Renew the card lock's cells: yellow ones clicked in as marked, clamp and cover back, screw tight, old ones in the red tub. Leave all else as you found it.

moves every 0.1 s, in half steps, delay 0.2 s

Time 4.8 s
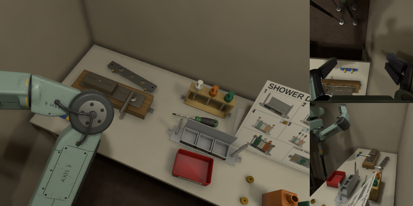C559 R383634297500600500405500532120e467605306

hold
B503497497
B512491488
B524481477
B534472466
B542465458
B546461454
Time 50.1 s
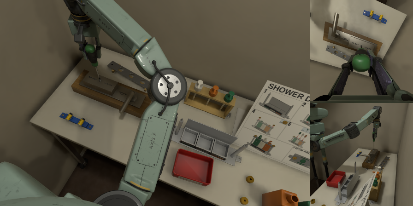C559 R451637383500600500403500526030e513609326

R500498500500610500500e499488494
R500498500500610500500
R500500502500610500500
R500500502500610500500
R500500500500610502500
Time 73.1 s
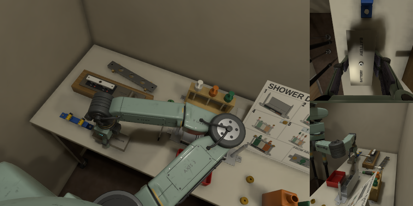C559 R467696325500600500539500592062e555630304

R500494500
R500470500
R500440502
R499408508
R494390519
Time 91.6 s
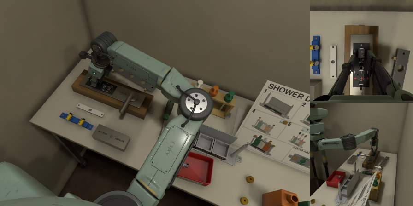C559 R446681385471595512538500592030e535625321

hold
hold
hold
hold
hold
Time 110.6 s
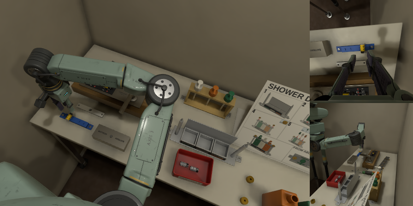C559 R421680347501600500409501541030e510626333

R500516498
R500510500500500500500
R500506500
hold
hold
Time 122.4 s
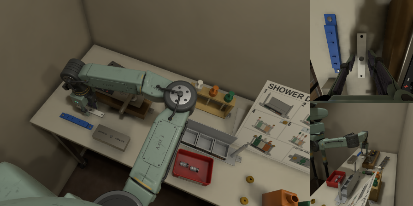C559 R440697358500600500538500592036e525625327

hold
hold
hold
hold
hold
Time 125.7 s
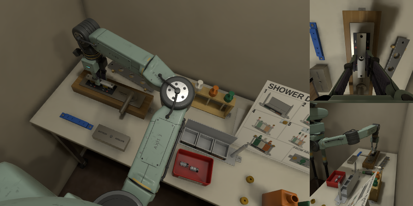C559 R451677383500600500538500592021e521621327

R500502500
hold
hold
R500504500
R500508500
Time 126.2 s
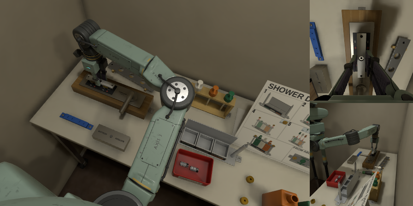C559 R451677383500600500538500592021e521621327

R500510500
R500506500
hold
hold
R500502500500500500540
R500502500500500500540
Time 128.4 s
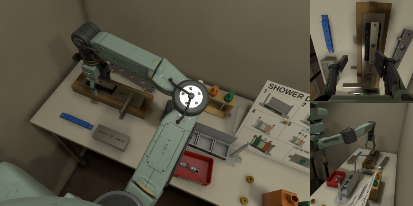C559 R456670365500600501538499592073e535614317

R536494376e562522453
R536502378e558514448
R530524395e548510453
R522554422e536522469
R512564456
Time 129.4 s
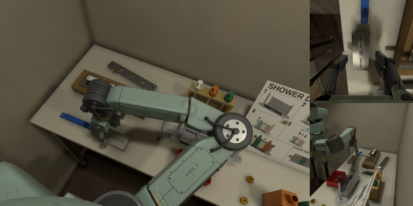C559 R467681325500600500538500592073e554622301

hold
hold
hold
R500518498
R498536498
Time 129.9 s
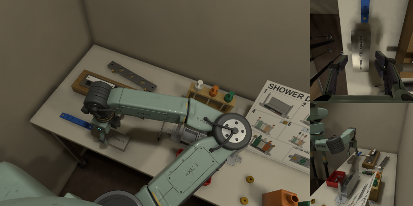C559 R467683325500600500538500592073e554622302

R498544498
R500540500
R500536500
R500532500
R500520498
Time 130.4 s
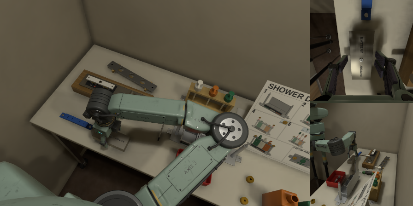C559 R467693325500600500538500592073e554626303

R500508500
hold
hold
R500500500500500500460
R500500500500500500460
R500500500500500500460
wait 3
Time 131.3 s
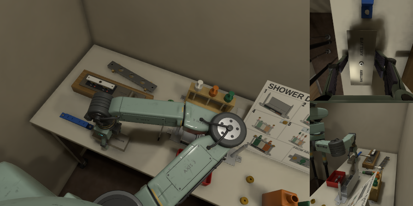C559 R467695325500600500538500592073e554627304

R500500500500500500460
R500500500500500500460
R500500500500500500490
R500500500500500500490
R500500500500500500490
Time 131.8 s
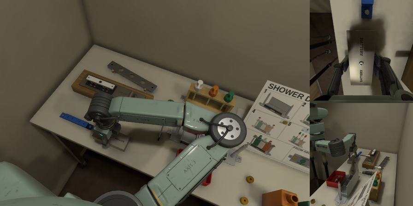C559 R467695325500600500538500592057e554627304

hold
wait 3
R500470500
R499436504
R496404519
R490390534
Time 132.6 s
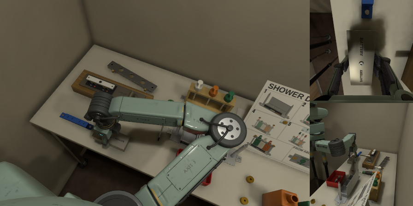C559 R467692325500600500538500592057e554625303

R483396557
R476412580
R470446605
R464476620
R462498626e434510563
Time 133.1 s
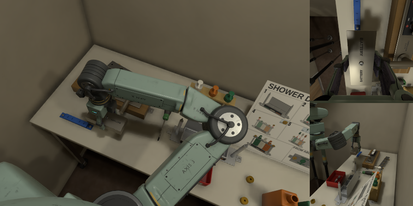C559 R463667339500600500538500592057e546615308

R464506626
R466510624
R466512620
R469528603
R480546573
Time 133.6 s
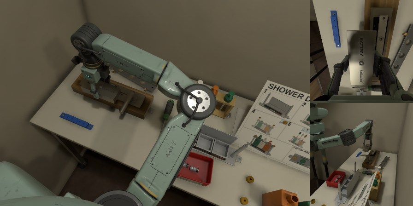C559 R454667371500600499538501592057e527618324

R491548538
R496540515
R500528502
R500518500
R500512500
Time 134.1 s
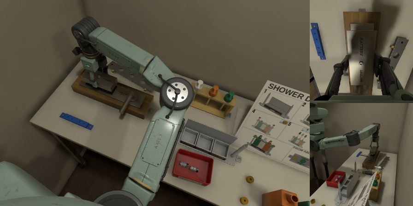C559 R450676384500600500538500592057e521624328

hold
R500502500
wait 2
R500502500
R500506500
R500508500
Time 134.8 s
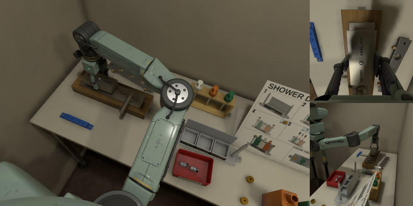C559 R450679384500600500538500592057e522625328

R500506500
R500506500
R500506500
R500506500
R500504500
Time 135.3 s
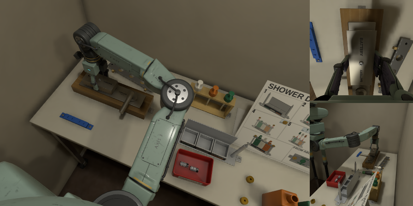C559 R450681384500600500538500592057e522626329

hold
hold
R500502500
R502504500
R502506498
R500506498
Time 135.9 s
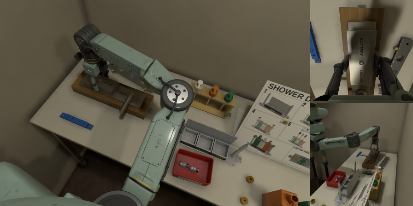C559 R450682384500600500538500592057e522626329

hold
R500504500
hold
hold
R500504500500500500513
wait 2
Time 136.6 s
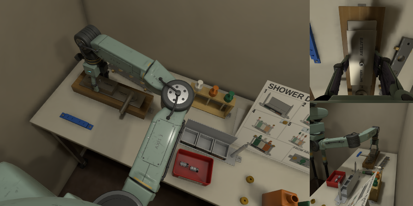C559 R450682383500600500538500592057e522626329

hold
hold
hold
R500484500
R500454500
R522434495500510498500
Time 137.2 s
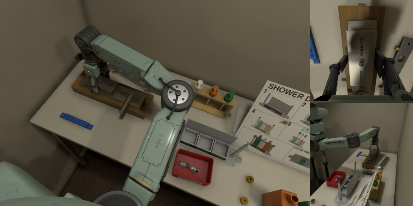C559 R450683383500600500538500592070e522626329

R559436486499524496500
R596454479497542494500
R614474475495558491500
R620486474492570489500
R613492473492572489500
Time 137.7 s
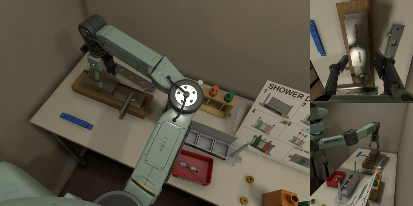C559 R464669380503600499557499582070e532617320

R608494475490572489500
R606494476488574489500
R602496476489574491500
R602504476489572493500
R610514475487574496500
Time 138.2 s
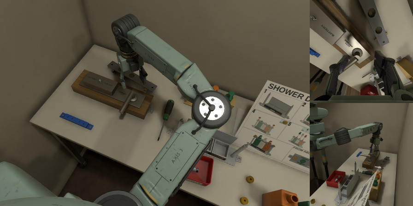C559 R493667373508599488595496531070e544612308

R613528473488570498500
R609538473490562497500
R599540474492548499500
R572540478494530499500
R536538483496514501500
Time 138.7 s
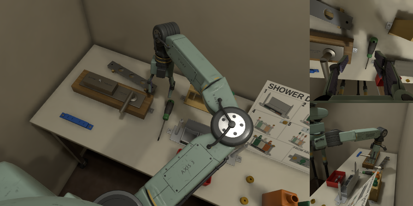C559 R521673366499597475595494471070e555615296

R513532490
R503522494
R499514496500500498500
R500508498
hold
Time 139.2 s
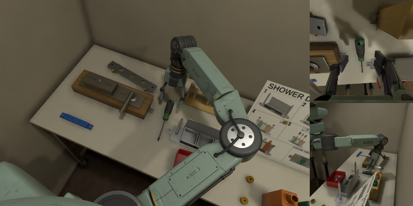C559 R528681363496596473592493462070e558618293

hold
hold
R500520500503494506476
R498538500503488510500
R500550498503490510500
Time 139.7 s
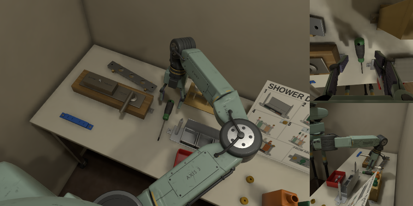C559 R528683363496596474593494463070e559619293

R497548494503494508500
R497542492503496504500
R497532492
R497516496
R500506498
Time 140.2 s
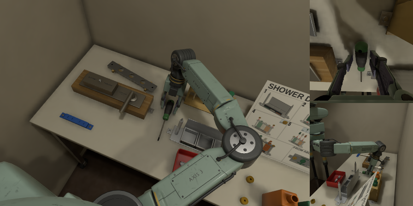C559 R527694362492597475595500469046e562625292

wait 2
R500500500500500500460
R500500500500500500460
R500500500500500500460
R500500500500500500460
hold
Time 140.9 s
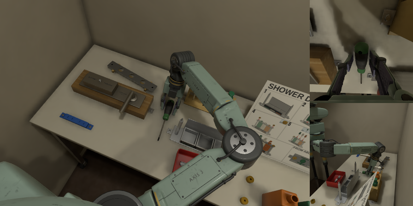C559 R527695361492597476595500468038e562626292

hold
hold
hold
hold
hold
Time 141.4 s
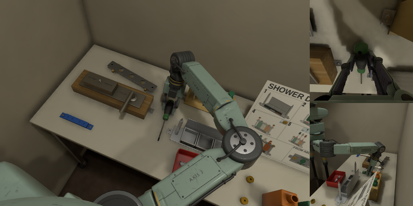C559 R527695361492597475595500468032e562626292

R498474500
R494444503502498500500
R471418508512494496500
R445410513521486493500
R426408520531478492500e485452492
R416406523539472493500e493478495
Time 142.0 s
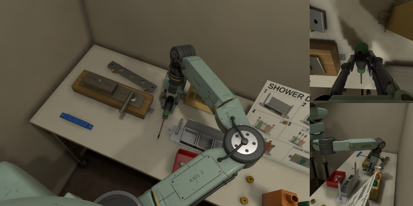C559 R524683362494598481596500471032e560618290

R414408524548468494500e501490490
R413406526554464497500e509510493
R414406524557464500500e511514490
R413406526559462504500e512512486
R416410523560462508500
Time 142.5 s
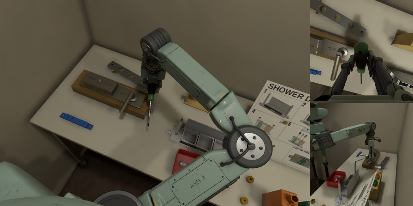C559 R502659369501598521600500499032e560615288

R414410524560460512500
R412424524559460516500
R411442526557460521500
R402452525558460526500
R398458524554460529500
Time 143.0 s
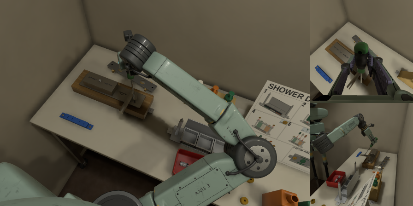C559 R479637375478573564595500533032e563622286

R402466521546466526500
R410474520535472523500
R437492514522482517500
R465512509511490509500
R484520504504496503500
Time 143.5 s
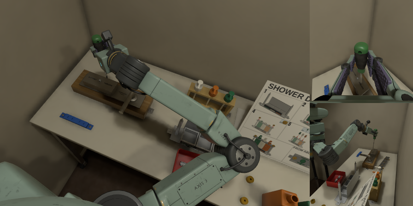C559 R455627381445536576581500559032e563640295

R494516503
R498512502
hold
R500504500
hold
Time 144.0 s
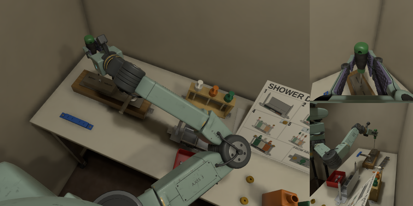C559 R452630382442532575579500561032e562644296

hold
hold
R502510498
R501522494
R499526494
R500524498
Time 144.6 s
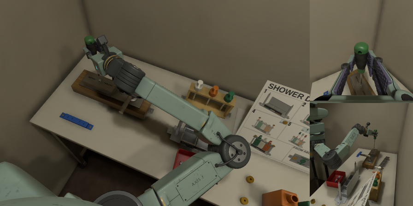C559 R452632381442532575579500561032e563646296

R498520500
R498516502
R499514504
R499512504
R498508502
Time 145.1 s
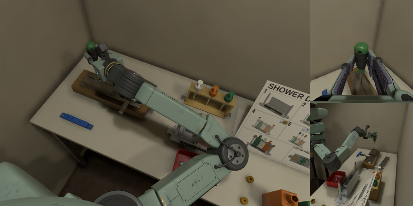C559 R452638381442532575579500561032e563649296

hold
hold
R500504502487500492505
R500504502476500483500
R498504500469500476500
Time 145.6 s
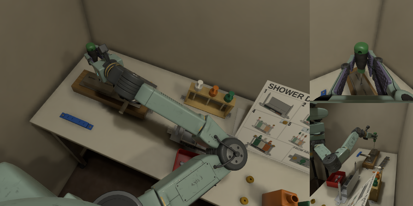C559 R452638382443534575579500561032e562648296

R498504500466500474500
R498504500462500473500
R498504500460498469500
R498504500460498469500
R498504500458500469500
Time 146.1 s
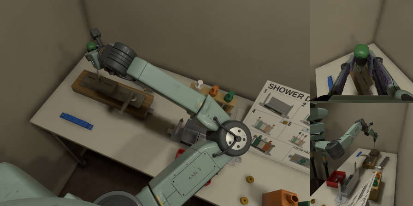C559 R452638382454565560580500561033e554626303

R498506500460500469500
R496504501460500469500e423464555
R496506503460500471500e417484562
R496506501458500471500
R498506500460500471500
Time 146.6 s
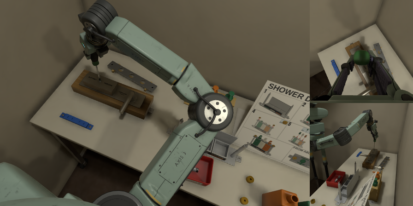C559 R451637383476591533579499561032e536613315

R498506500462500471500
R498506502466500474500
R498508502471500478500
R500508500482500486500
R500508498493500493500
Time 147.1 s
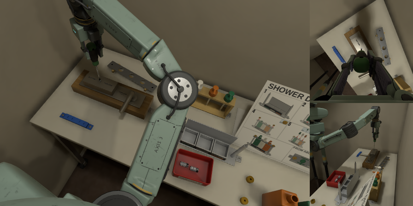C559 R451637383497600503579501561031e515607324

hold
hold
R502508502498500498490
hold
hold
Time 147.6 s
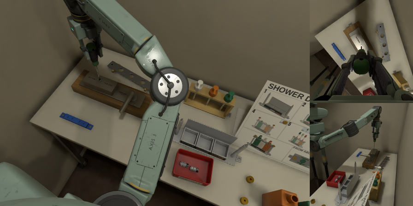C559 R451637383500600500579500561031e513607325

hold
R500508500
hold
hold
R500506500500528500500
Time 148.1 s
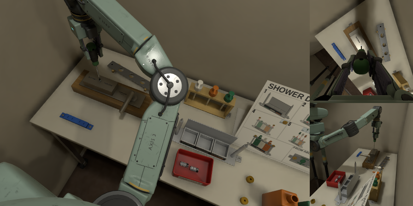C559 R451637383500600500579500561031e513607325

R500506500500558500500
R498506500498586500500
R498506500498604498500
R498504500500616498500
R500504500500618500500e499488494
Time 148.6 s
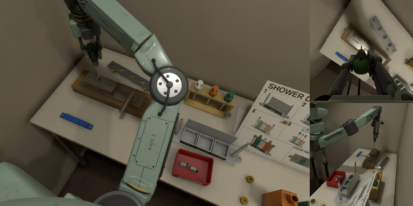C559 R451637383500600500599500511031e512604323

R500504500500618500500e502504502
R500504502500616500500
R498504502500614500500e500500500
R500504502500616500500e500502500
R500504500500616500500
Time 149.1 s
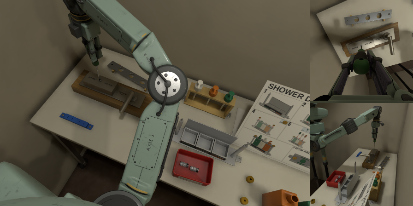C559 R451637383500600500559500419031e512602323

R500504502500614500500
R500504500500600500500
R500504502500580500500
R500504500500546500500
hold
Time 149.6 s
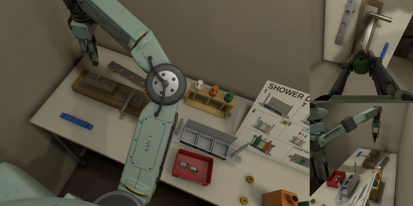C559 R451637383500600500474500404031e511599320

hold
hold
R500496500
R500490500500496500500
R500488500500474500500
R500492498500448500500
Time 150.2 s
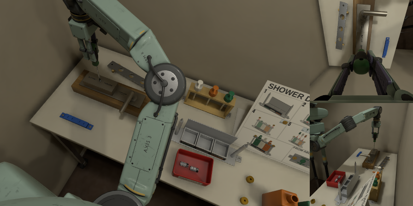C559 R451637384500600500468500405031e511598320

R500496498500418500500
R500500500500400500500
R500500500500394500500
R500500500500390500500
R500500498500388500500
